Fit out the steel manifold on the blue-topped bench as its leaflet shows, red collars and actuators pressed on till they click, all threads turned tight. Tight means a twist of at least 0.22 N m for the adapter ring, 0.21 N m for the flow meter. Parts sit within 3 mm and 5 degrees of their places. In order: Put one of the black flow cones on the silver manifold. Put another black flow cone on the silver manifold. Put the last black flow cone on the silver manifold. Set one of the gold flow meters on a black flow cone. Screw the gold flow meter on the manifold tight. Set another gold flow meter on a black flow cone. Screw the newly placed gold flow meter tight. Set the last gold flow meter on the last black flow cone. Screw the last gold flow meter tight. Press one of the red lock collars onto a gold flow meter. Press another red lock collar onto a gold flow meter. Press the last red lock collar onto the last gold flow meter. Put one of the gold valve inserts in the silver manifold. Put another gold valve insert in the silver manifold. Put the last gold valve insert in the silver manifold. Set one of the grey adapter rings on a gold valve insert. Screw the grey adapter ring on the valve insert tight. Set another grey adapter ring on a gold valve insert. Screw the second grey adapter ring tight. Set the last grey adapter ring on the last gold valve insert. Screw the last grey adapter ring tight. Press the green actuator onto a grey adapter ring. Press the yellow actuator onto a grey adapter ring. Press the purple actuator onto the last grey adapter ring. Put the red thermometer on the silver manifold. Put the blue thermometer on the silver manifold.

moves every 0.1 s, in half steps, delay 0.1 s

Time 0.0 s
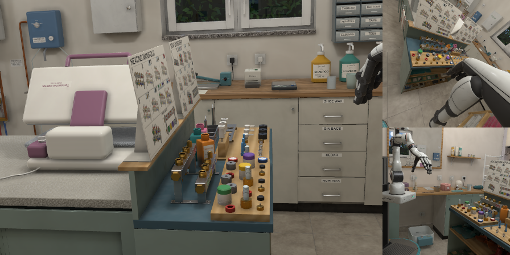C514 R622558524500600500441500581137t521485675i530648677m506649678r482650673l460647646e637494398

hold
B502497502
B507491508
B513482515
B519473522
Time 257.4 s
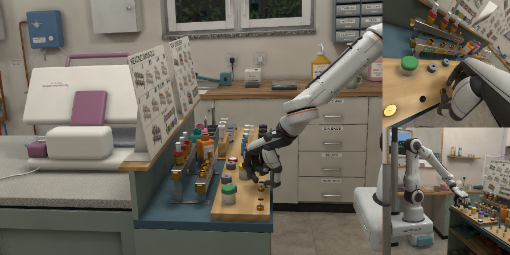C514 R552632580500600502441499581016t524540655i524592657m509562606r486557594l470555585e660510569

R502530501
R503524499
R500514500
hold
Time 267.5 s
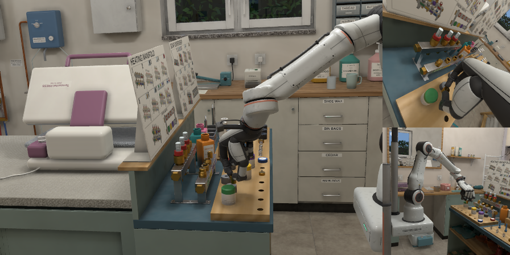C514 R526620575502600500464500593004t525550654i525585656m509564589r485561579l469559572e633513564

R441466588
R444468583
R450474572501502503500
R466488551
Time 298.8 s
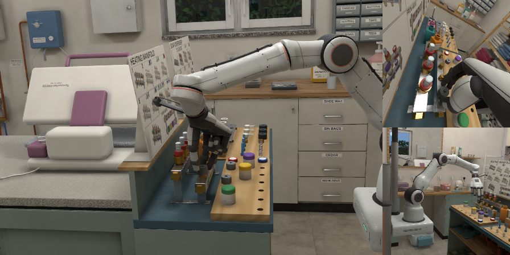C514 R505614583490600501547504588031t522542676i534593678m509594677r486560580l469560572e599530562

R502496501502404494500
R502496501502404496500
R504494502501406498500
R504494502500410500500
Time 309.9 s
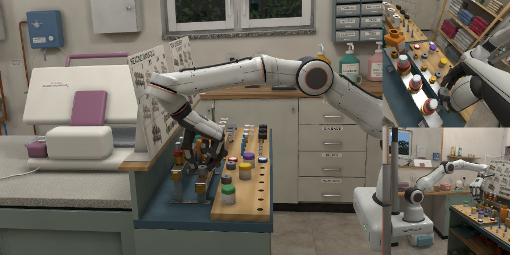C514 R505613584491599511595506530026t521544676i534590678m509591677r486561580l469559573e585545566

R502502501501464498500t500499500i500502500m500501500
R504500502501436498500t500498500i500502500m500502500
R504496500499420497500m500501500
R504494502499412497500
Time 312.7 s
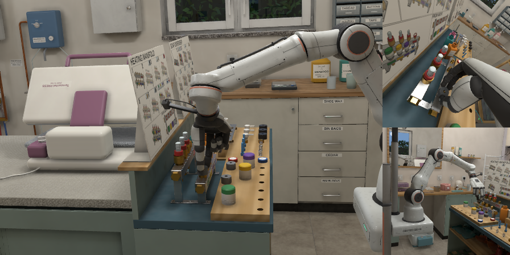C514 R506613583490599499528504596024t521545676i533590677m509591677r486557587l470557578e610523563

R503502499500594504500t502515496m500492498r499501496l500501497
R503502499499590502500t502514496i499493498r500501496l500501497
R500504500497586501500t502512497i499494499m500494498r500501496l500501497
R500504500497574501500t502510498i499495499m500495498l500501497
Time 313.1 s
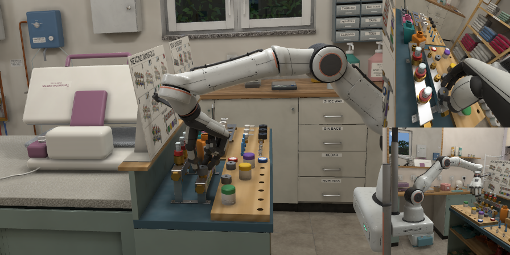C514 R505613584489599508583505556024t521545676i534589678m509591678r486558583l470558575e593536563

R500504500497544501500t501509498i499495499r499502498
R500504500498516499500t501508498i499496499m500496498
Rt501506498i499497499r499502499
Rm500497499r500502499
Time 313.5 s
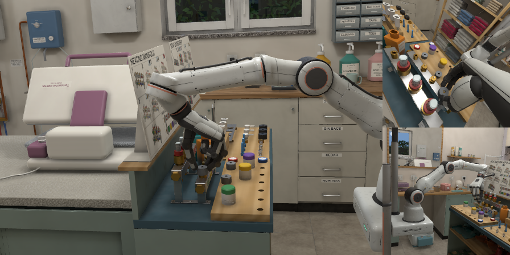C514 R505613584491599511595505530025t521544676i533590678m509591677r486560580l469559572e584546566

Rt501504499i500498499
Rt500502500i500499500m500499500r500499500
R502502501500492500500t500500501i500501500m500501500
R504502502500464500500t500499500i500501500
R504500502500436500500t500498500i500502500m500502500
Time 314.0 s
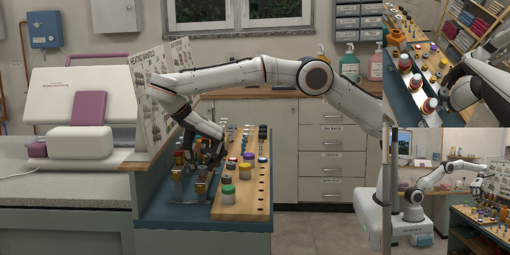C514 R505614584490599510591505541029t521542677i534591678m509593677r486559580l469559572e587543565

R504498500499418497500i500502500m500502500
R504496502500410496500
R502496501500406496500t500499500i500501500r500499502l500499502
R502494501500404496500m500499500
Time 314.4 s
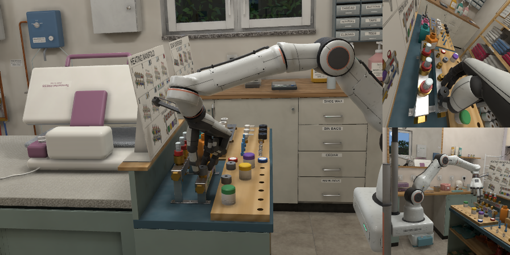C514 R505614584490599501547503588032t521541677i534593678m509594677r486559580l469559573e601528562

R504494502500404494500t500499500r500498508l501498507
R504496502502404494500t500499500r500499507l501499505
R502496501502406496500t500499500r500499505
R502496501501408498500t500499500r500500503l500500502
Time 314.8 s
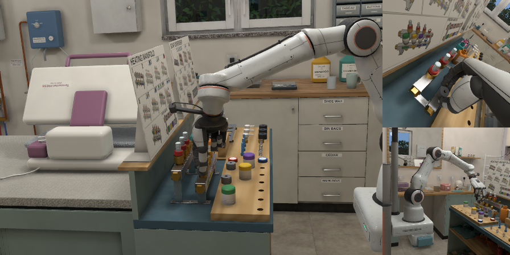C514 R506614583497600496476503597033t521540677i534593678m509593677r486557588l469557579e619518565

R504496502500410500500r500500503l500500502
R506496502501418503500r500500503l500500502
R504494502500452504500m500500501r500500503l500500502
R504494502498484504500l501500502
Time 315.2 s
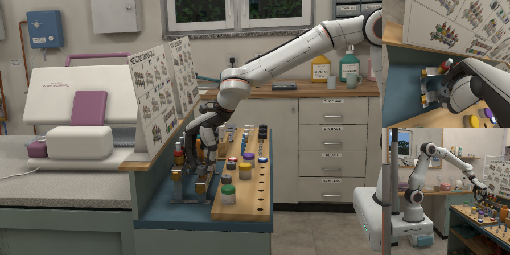C514 R506614583500600496430503572033t521539677i534593678m509593677r486557591l469557581e629514568

Rr500500502
Rl501499502
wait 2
Rt500501500i500499500m500499499l500499501
R502500501500508500500t501507498i499497499m500496498r500500499l501500500
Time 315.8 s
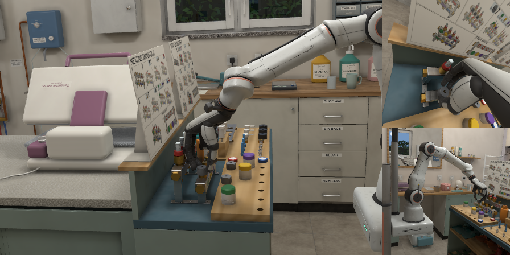C514 R506614583499600495429503570033t521539677i534593678m509594678r486557593l470556584e631513568

R502500501500538500500t500502500i500498500m500497500r500500501l500500501
R501500498500568500500t500504500m500498500r500501500
R501500498499584502500t501513497i499494499m499494498r500501497l500500498
R503500499499592502500t503524493i498489497m499488495r500500496l501501496
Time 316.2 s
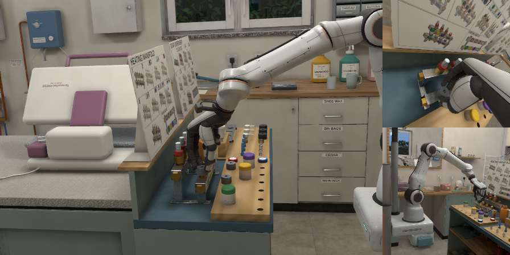C514 R506614583497600495450503587029t521542676i534592678m509592678r486557594l470556585e626515566

R503500499499594502500t503522493m499489495r500500496
R503502499498596504500t502520494i499490497m500489496r500500496l501501496
R503502499500596504500t502517496i499491498m500490497r500500496l501501497
R503502499500596504500t502515496i499492498m500491497r500501496l501501497
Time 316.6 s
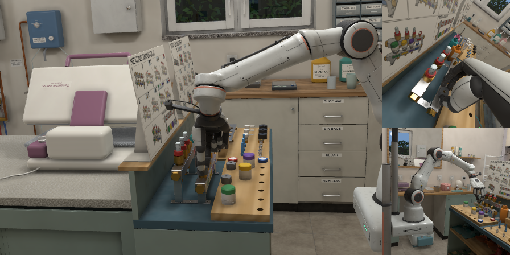C514 R506614583490599499527504596025t521545676i534590678m509591677r486558588l470557579e606525562

R503502499498596504500t502514496i499493498m500492497r500501496l500501497
R501502498499590502500t502512497i499495499m500493498r499501496l500500497
R500502500499586502500t502510497m500494498r499501496l500501497
R500502500497574501500t502509498i499496499m500495499r499501496l500501497
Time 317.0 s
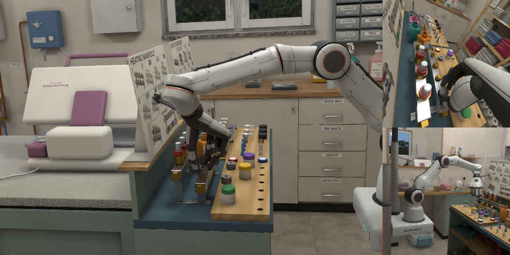C514 R505614584489599509583505556025t521544676i534590678m509591678r486558583l470558576e589540564

R502504501497546501500t502507498
R502504501t501506499i499497499m500496499r500502498l500501498
R502502501498502499500
Rt501506499i499498499r500502499
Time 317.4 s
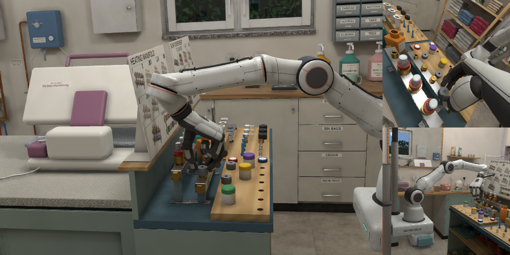C514 R505614584490599511595506531026t521543676i534590678m509591678r486560580l469559573e585545566

hold
Rt501504499m500497499
Rt500502500i500499500m500499500
R502502501500492500500t500499500i500500501m500501500r500499500
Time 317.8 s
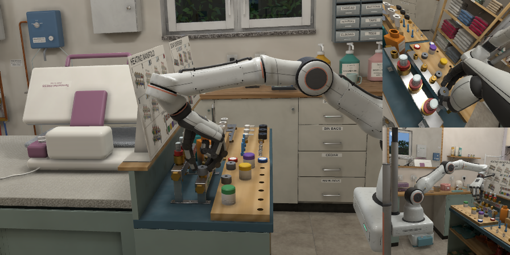C514 R505614584491599511595505530027t521543677i533590678m509591678r486561579l469560572e584545566

R502500501500464500500t500499500i500501500m500501500
R504500502499436497500t500498500i500502500m500502500
R504498500499420497500t500498500i500502500m500502500
R504496502499412497500i500502500
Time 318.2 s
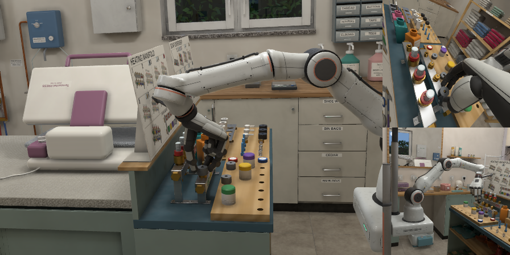C514 R505614584490599507580504560031t521541677i534592678m509593678r486560579l469560572e590539564

R504494502500406496500r500499502l501498503
R504494502500404494500t500499500r500499505l500498505
R502496501500404494500r500498510l501497508
R502496501502404496500l501498507
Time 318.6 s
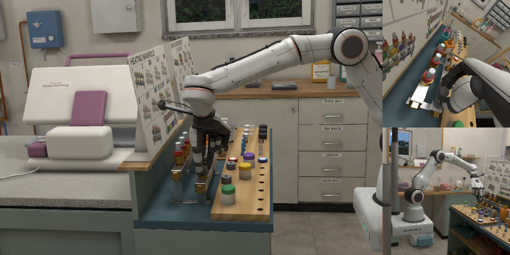C514 R506614583493600499522503598033t521540677i534594678m509594678r486559583l469558576e606525562

R504494502502404496500r500500505l500500504
R504494502501408498500r500500503l500500502
R503496503500412500500r500500503l500500503
R504496502501420503500l501499503
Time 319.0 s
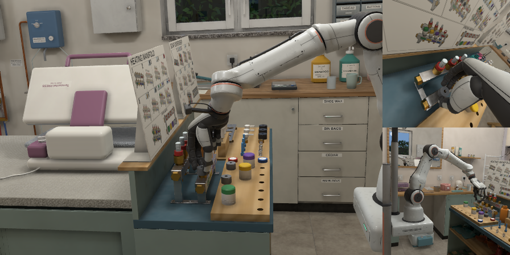C514 R506615583500600495445504583034t521539677i534594678m509594678r486558591l469556582e626515567

R503494503500452504500r500499502
hold
hold
R502498501
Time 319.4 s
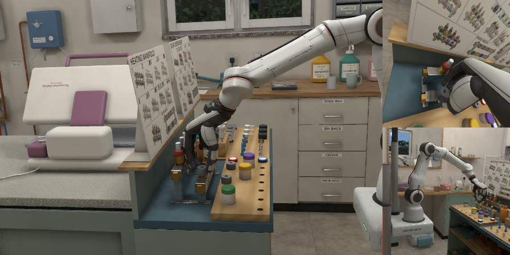C514 R506614583500600495428503570034t521539677i534594678m509595678r486557593l470556584e631514568

Rt500503500i500497500m500497500
Rt500503499i500498499m500498499
R502498501500506500500t501512497i499494498m500494498r500501498l500500498
R502498501500536500500t500500499i500499500m500499500r500500501l501500500
R503498499500570500500t501507499i500496500m500496499r500500499l501500499
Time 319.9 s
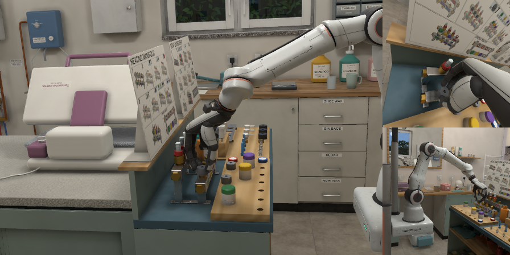C514 R506614583499600495437503578027t521543676i533591677m509592678r486557592l470556583e629514567

R503500499499586502500t501516496i499492498m499492497r500500496l501501497
R503500499499592502500t502524493i498488496m499488495
R502500501499594502500t502520494i498490497m499489496r500500496l501501496
R502502501498594504500t502518495m500490497r500500496l500501497
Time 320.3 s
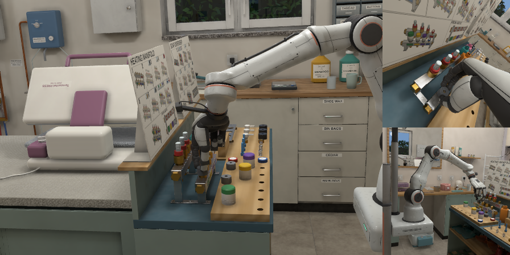C514 R506614583493600497501503600024t521545676i534589677m508591677r486557589l470557580e614520564

R503502499500596504500t502517495i499492498m500492497r500500496l500501497
R503502499500596504500t502515496i499493498r499501496l500501497
R503502499498594504500t502514496m500493497r499501496l500501497
R502502501499590502500t502512497i499494499m500494498r500501496l500501497
